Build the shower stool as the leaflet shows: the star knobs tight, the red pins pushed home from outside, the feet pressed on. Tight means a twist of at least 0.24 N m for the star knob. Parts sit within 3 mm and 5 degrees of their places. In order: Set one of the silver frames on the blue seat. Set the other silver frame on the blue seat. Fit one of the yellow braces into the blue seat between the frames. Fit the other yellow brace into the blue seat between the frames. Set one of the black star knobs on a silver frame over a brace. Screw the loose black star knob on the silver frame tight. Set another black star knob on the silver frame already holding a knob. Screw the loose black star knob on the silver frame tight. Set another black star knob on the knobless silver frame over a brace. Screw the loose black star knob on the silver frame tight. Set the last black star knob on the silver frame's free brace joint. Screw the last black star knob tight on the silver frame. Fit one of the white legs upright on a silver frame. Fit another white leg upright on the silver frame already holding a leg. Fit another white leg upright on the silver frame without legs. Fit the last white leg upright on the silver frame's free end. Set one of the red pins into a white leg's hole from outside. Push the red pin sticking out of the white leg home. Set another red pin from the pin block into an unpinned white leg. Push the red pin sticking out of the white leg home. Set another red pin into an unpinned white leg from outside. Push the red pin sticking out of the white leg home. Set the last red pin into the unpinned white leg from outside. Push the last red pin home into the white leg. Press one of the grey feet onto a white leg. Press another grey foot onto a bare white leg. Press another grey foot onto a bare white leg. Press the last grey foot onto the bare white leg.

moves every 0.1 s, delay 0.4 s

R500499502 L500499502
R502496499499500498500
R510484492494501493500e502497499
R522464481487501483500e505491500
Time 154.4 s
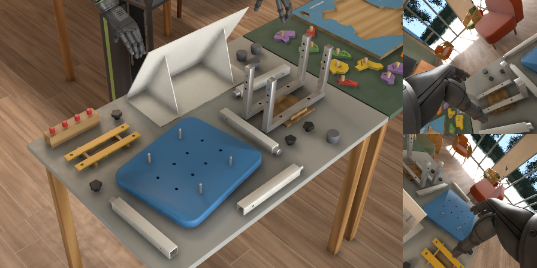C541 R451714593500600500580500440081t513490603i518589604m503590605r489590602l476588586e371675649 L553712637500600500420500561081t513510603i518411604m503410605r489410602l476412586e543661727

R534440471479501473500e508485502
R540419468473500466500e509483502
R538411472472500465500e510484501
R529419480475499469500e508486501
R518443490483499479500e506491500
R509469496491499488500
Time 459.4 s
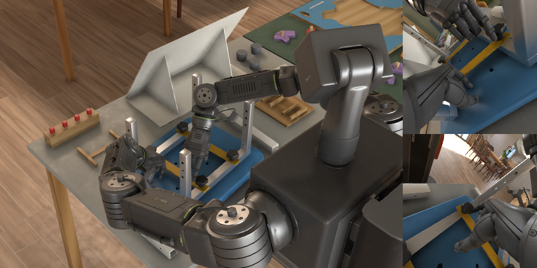C541 R502777538500600500467500406052t512498604i509589603m505537562r492534555l482533550e575707546 L471787534501600501439501421009t513475604i513444605m505464562r492466555l482467550e465715450

R485500479i501505499
R475500487i500508499 Lt501507501
R471500502i498509499
R472500514i497507499
R484500524
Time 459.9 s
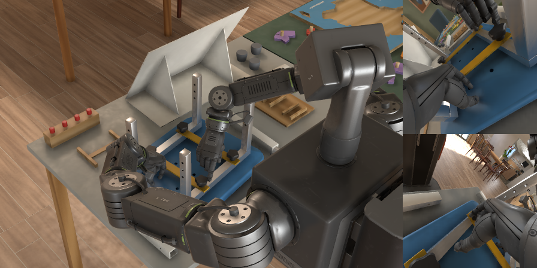C541 R511777535500600500466500406045t512498604i512574606m505537562r492534555l482533550e583705548 L471787535500600501439501421010t513477604i513445605m505464562r492466555l482467550e465715450

R498500528i496495501 Lt501508501i500497501
R514500523i497493501e508497503
R525500514i499490502
R529500499i502490502
R529501485i503493501 L500508496i499497500
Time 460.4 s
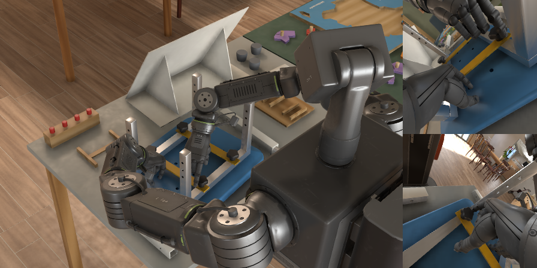C541 R501777534501600500468500405052t512498604i514588604m505537562r492534555l482533550e574707545 L471786534500600501439501421010t513476604i512444606m505464562r492466555l482467550e465715450

R516500476i503501500
R500500474i502503500 Lt501504501
R484500479i501505500 Lt501503501
R475500486i500506500 Lt501502500
R477500490i498508499e478501495
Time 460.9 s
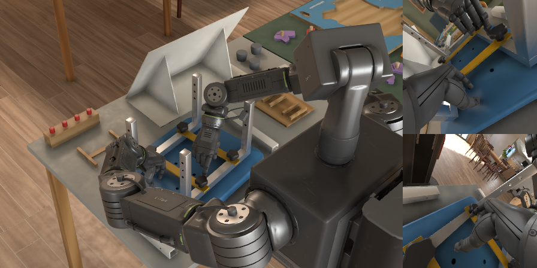C541 R510777538500600500466500406046t512498604i511575606m505537562r492534555l482533550e582706548 L471786535500600501439501421013t513480605i513445606m505464562r492466555l482467550e465715450

R483499492i497505499 Lt501501500
Ri497501499
Ri499499500 Lt501500501
R500500499i500498500
hold
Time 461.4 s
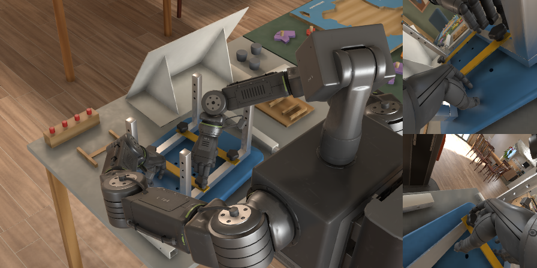C541 R506777530501600500468500405049t512498604i515582606m505537562r492534555l482533550e578707547 L471787534500600500439500421014t512480605i512444605m505464562r492466555l482467550e465715450

Lt502500500i500499500
Lt501499500
R500501502
R502501505 Li500501500
R499501511 Lt501498500
R492501516
R490501522500500501500
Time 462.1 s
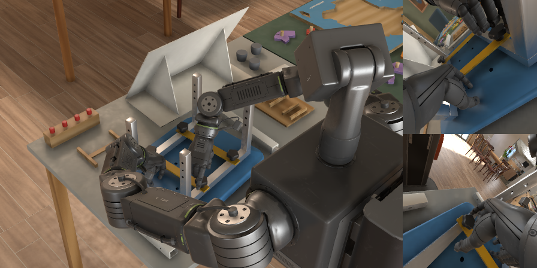C541 R504777529500600500467500406048t512498604i513581605m505537562r492534555l482533550e577706547 L471787534500600500439500421013t513479605i513443605m505464562r492466555l482467550e465715450

R495500526i499495501 Li500502500
R507500524i499492502 Lt501497500
R519500518500500500500i500490503 Li500503500
R527501506i503490503e522495507
R529501492i504492502 Lt501497500i500503500
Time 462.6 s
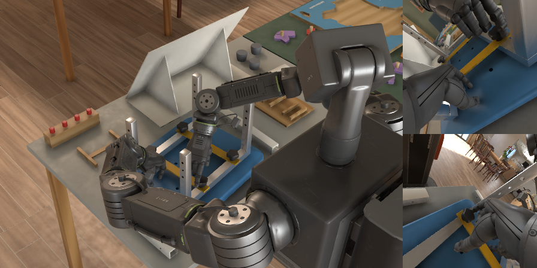C541 R503777532500600500467500406051t512498604i513586604m505537562r492534555l482533550e575707546 L471787534500600500439500421013t512479605i512443605m505464562r492466555l482467550e465715450

R522502480i504498501 Lt501496500i500503500
R507500475i502502500 Li500503500
R498496477i500504499 Lt501495499
R497490484i499505499 Lt502494499
R492487490i499505499
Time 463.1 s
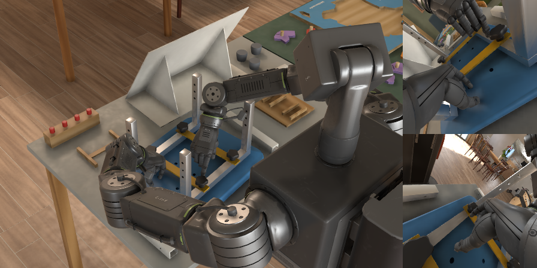C541 R508777539500600500466500406046t512498604i512575606m505537562r492534555l482533550e580706547 L471786534500600500439500421013t513479605i513443606m505464562r492466555l482467550e465714450

R481490491i499505499
R477499491i500502499 Lt502493499i501504499
R482509494i500500499
R492513497i500499500
R498510499
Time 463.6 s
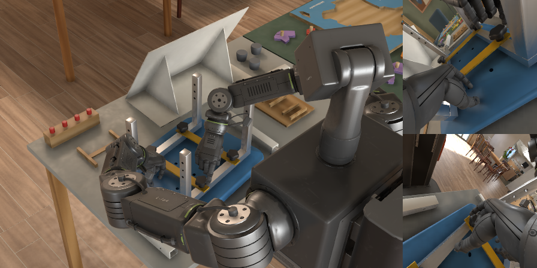C541 R510775531500600500467500406048t512498604i513580606m505537562r492534555l482533550e583705548 L471786534500600500439500421013t512479605i512444606m505464562r492466555l482467550e465715450

Lt501493498
Li500505498
Lt501492498
Li500506499
R500500499t500503500i500496500 Li500501500
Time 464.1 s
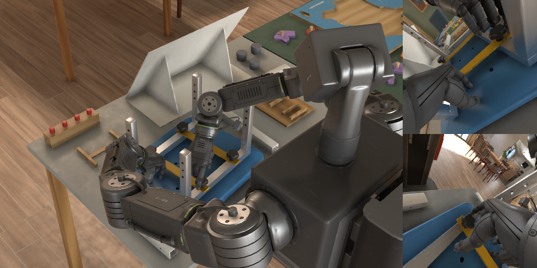C541 R504777529500600500467500406049t512498604i513581605m505537562r492534555l482533550e577707546 L471786534500600500439500421013t513478605i513443606m505464562r492466555l482467550e465714450

R499500496t500505500i500494500 Li500498501
R498500493t500505500i500494500e496497500 Li500497501
R497500491t500505500i500494500
R497500491t500505500i500494500 Li499496501
R498500494t500505500i500494500 Li499495501
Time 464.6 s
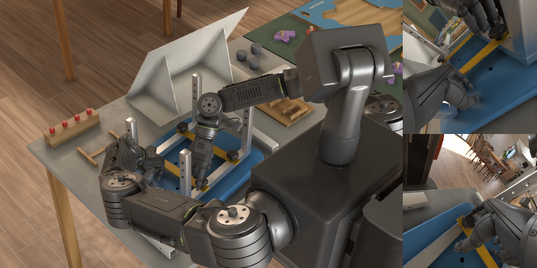C541 R504777529500600500467500406047t512498604i513579605m505537562r492534555l482533550e577708546 L470787534500600500439500420009t513477604i513448604m505464562r492466555l482467550e465714450

Rt500504500i500495500 Lt501494500
Rt500504500i500495500 Li499494502
Rt500504500i500495500 Lt500494500i499494502
R500500500t500504500i500495500 Li499494502
Rt500504500i500495500 Lt500495499i499493501
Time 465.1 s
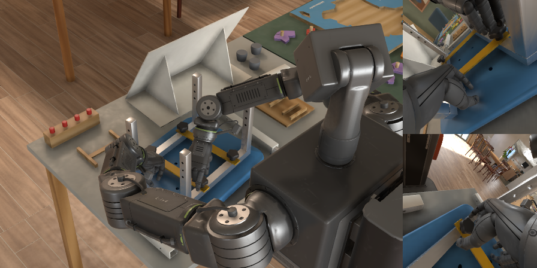C541 R503777526500600500467500406034t512506604i513569605m505537562r492534555l482533550e576707546 L470787534500600500439500420008t513476604i513447604m505464562r492466555l482467550e465714450

Rt500504500i500495500
Rt500504500i500496500 Lt500496499i499492501
Rt500504500i500498500 Li499492501
R500500501500501500500t500504500i500501500 Li499492501
R500500501500505500500t500506499i500493499 Lt500497499i499491501
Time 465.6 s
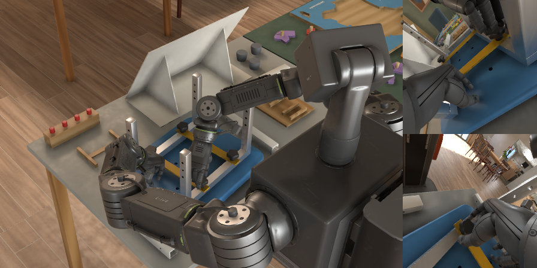C541 R503777525500600500467500406025t512512604i513562605m505537562r492534555l482533550e576707546 L470787534500600500439500421008t513476605i513447605m505464562r492466555l482467550e465714450

R500500500500509500500t502520495i503478493m500500498r500501498l500500498
R501500500500514500500t503533488i505466485m500500497r500500497
R501500500500516500500t504537484i506464481l501500498 Li499490502
R501500500500518500500t505538484i506464481m500500497r500500498l501501498
R500500500500518500500r500500498 Lt499498500i498490502
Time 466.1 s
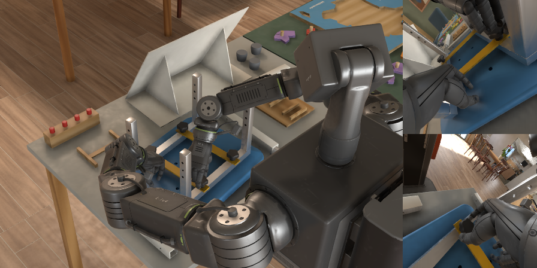C541 R503777525500600500464500407019t513517604i513560605m505537562r492534555l482533550e577707546 L470787534500600500439500420009t513476604i513446605m505464562r492466555l482467550e465714450

R500500501500518500500m500500497r500500498l500500498 Li498489502
R500500501500518500500t508537483r500500498l500500498e510494503
R500500501500518500500 Li498488502
R500500500500518501500m500500498r499500498l500500498 L503507499500500500500
R501500500500518501500e507491503 Li498487502
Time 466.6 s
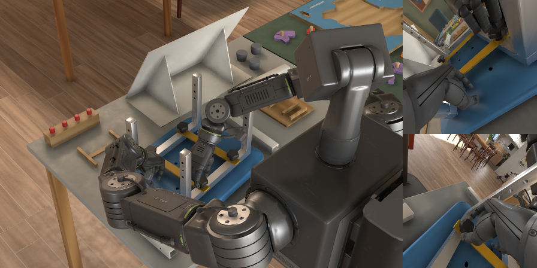C541 R503777525500600500443500418017t510518604i513558605m505537558r492534551l483534547e582706548 L470787534500600500439500421009t513476604i513446605m505464562r492466555l482467550e465715450

R501500500499519500500 Lt499498500
R501500500499519500500m500501498r500501499l500501499
R501500500500519500500 Lt499499500i498486501
R501500500500518500500e500485503 Li499485501
R501500500500518500500
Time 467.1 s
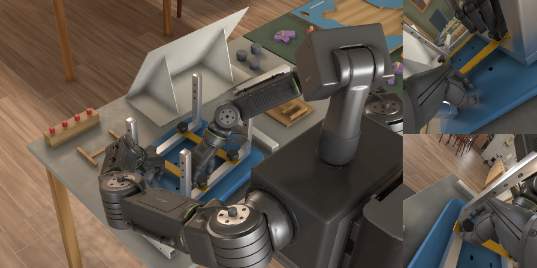C541 R503777525500600500423500436017t512518604i513558605m505537555r491534549l482534544e585703549 L470787534500600500440500420009t513476604i513447605m505464562r492466555l482467550e465714449

R501500500500518500500
R501500500500518500500t506536484r500501499
R501500500500518500500 Lt499500500
R501500500500518500500 Li498487501
R501500500500519500500
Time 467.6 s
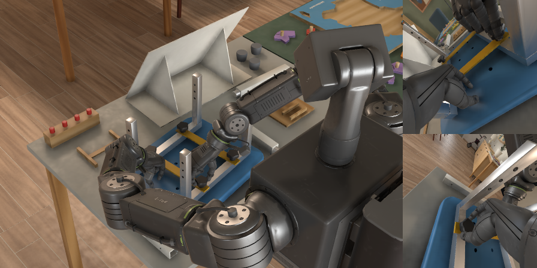C541 R503777525500600500409500459017t512519604i512558605m505538553r492535548l482535543e586698550 L470787534500600500440500420010t512476604i513444605m505464562r492466555l482467550e464715449

R501500500500519500500 Lt500501500
R501500501500519500500
R501500500500519500500
R501500500500519500500
R501499500500519500500 L502507499
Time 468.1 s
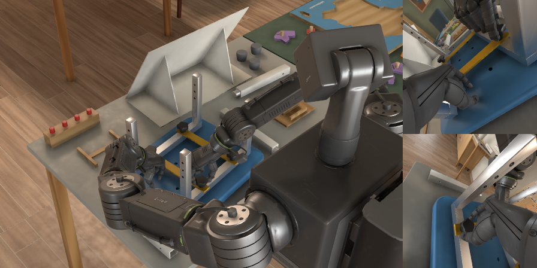C541 R503777525500600500401500484017t510519604i512559605m505538553r492535547l482535543e589700550 L470787534500600500439500420010t512476604i513444605m505464562r492466555l482467550e464715449

R501499501500519500500
R501500500500519500500t508536484r500501500
R501500500500519500500e497509497 Li498488502
R501500500500518500500 Lt500501501
R501500500500518500500
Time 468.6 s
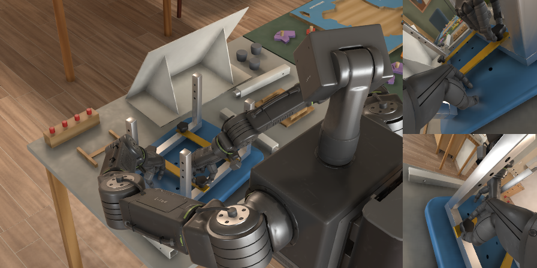C541 R503777525500600500401500511017t511519604i512559605m505538553r492535547l482535543e592707549 L470787534500600500439500420010t512477604i513444605m505464562r492466555l482467550e464715449

R501500500500519499500
R501500500500519499500
R501500499500519499500
R501500499501518500500
R501500499501518500500 Li498487501
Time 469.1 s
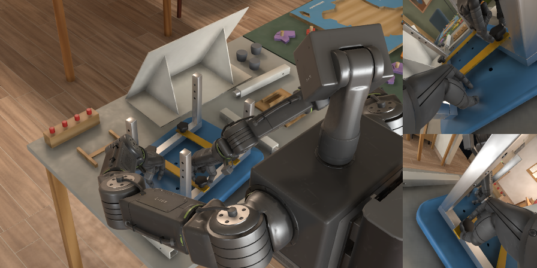C541 R502777525499600500406499535017t512519604i512559605m505538553r492536547l482535543e591711547 L471787534500600501439500420010t512477605i513445605m505464562r492466555l482467550e464715449

R501499499500516499500
R501500499500514499500
R501500499500509499500
hold
hold
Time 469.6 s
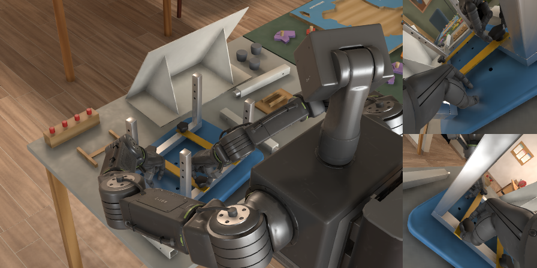C541 R502777525499600500420499560017t512519604i512559605m505538553r492536547l482535543e588716545 L470786534500600500439500420010t512477605i513445606m505464562r492466555l482467550e464715449

hold
R500500500500500500500 Li499486501
hold
hold
Lt500502500
R500500500500500500500 Li498487501
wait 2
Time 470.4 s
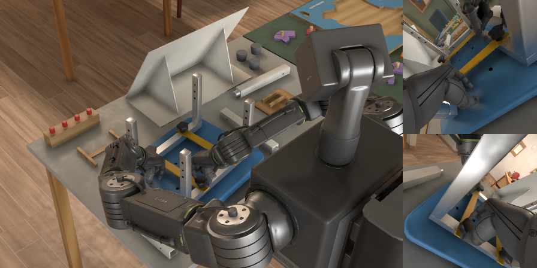C541 R502777525499600500427499568017t511519604i512559605m505538553r492536547l482535543e586718544 L470787534500600500439500420010t513476605i513444605m505464562r492466555l482467550e464715449

Li498487501
Rt508535485i507464482
Rt504518495i503481494
R501499499500501499500t499500500i500500501
R502499499t500499500i500501500
Rt500499500i500501500 Lt501502501i499488502
Rt500498500i500501499
Rt500497500i500501500
Rt501492500i500507500m500499504r500500502l500499503 Li498488501
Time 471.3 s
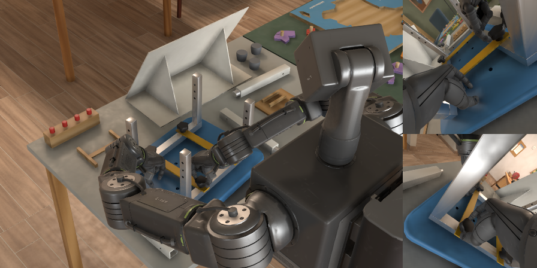C541 R502777526499600500427499568018t512518604i513560605m505538553r492536547l482535543e586718544 L471787534500600500439500420011t512477604i513444605m505464562r492466555l482467550e464715449

Rt501494500i500508500m500499506r500499503 Lt501502500
Ri500505499m500499506r500497504l501498503
Ri500499500m500500505r500498505l501499504
Rt501500500m500500504r500500503
Rr500501503
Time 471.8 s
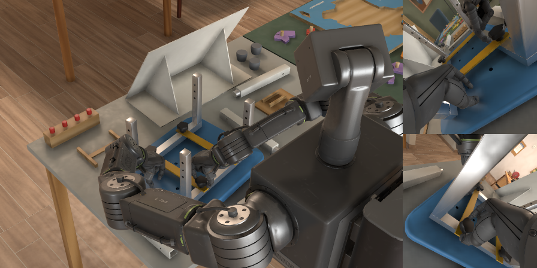C541 R503777525500600500427500569025t511514604i512565606m505537554r492536548l482534544e586718544 L470786534500600501439501420010t513477605i513444606m505464562r492466555l482467550e464715449

R500500500500490500500r500500502l500500501
R500500500500475500500l500500501
R500500500500461500500
R500500501499454500500e516474511 Lt501501501
R500500501499452500500
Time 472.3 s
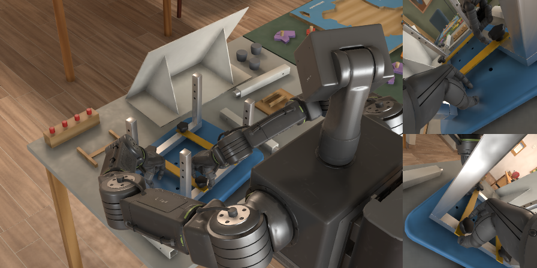C541 R503777525500600500427500569029t513510604i512568605m505537562r492534554l482533549e586718544 L471787534500600501439501421011t512477604i513445605m505464562r492466555l482467550e464715449

R500499501499452500500
R500499500499452500500 Li499488501
R500499500499454500500e482457508
R499498502500456501500
R499498504500458501500
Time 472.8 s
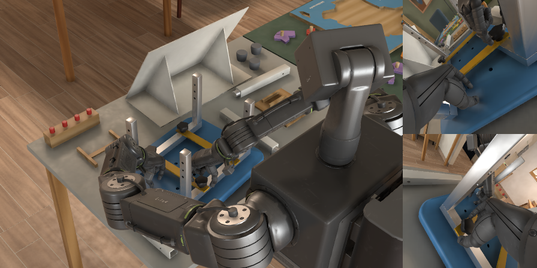C541 R503778525501600500403501524029t513510604i512567605m505537562r492534555l482533550e591710548 L471787534500600501439501420011t512477604i512444605m505464562r492466555l482467550e464715449

R498498503500458501500
R499499500499456501500
R499499499499453501500 Lt501502500i498489501
R500499499499451501500
R500499499499455500500e471512491 Lt501502500
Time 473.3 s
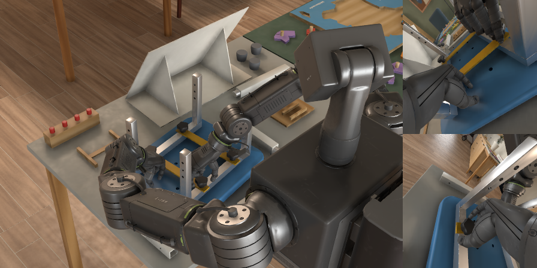C541 R503778525501600501409502459029t513510604i512567605m505537562r492534555l482533550e586696550 L470787534500600500439500420010t513476605i513444605m505464562r492466555l482467550e464715449

R500500499499469500500
R500500500499484500500 Li498489501
hold
hold
hold
